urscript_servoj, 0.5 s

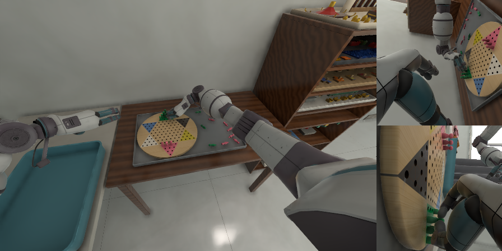R joints 74 29 -44 40 120 -81 -163, 886 -227 51, 59 61 -53, -68 73 9, 1, tips 25 42 133, 27 70 136, 9 56 78. L joints 63 52 -42 115 80 -40 -67, 730 112 266, 72 -24 -66, 12 97 -22, 119, tips 21 14 152, 30 -130 154, 6 -130 154. Torso joints 481. Base. Camera 187 -35 684, 62 -30 -72, -44 -90 0
servoj([1.2976, 0.5078, -0.7653, 0.7050, 2.1027, -1.4185, -2.8495]) # right
rq_move(253) # right
set_thumb([0.025, 0.042, 0.133]) # right
set_index([0.027, 0.070, 0.136]) # right
set_middle([0.009, 0.056, 0.078]) # right
servoj([1.0974, 0.8991, -0.7393, 1.9987, 1.3924, -0.6928, -1.1708]) # left
rq_move(0) # left
set_thumb([0.021, 0.014, 0.152]) # left
set_index([0.030, -0.130, 0.154]) # left
set_middle([0.006, -0.130, 0.154]) # left
set_torso([0.481])
set_base([0.000, 0.000, 0.0000])

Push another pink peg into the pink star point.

servoj([1.2977, 0.5070, -0.7654, 0.7036, 2.1026, -1.4184, -2.8506]) # right
rq_move(232) # right
set_thumb([0.025, 0.036, 0.133]) # right
set_index([0.026, 0.079, 0.135]) # right
set_middle([0.009, 0.056, 0.086]) # right
set_thumb([0.021, 0.013, 0.152]) # left
set_base([0.000, 0.000, -0.0001])
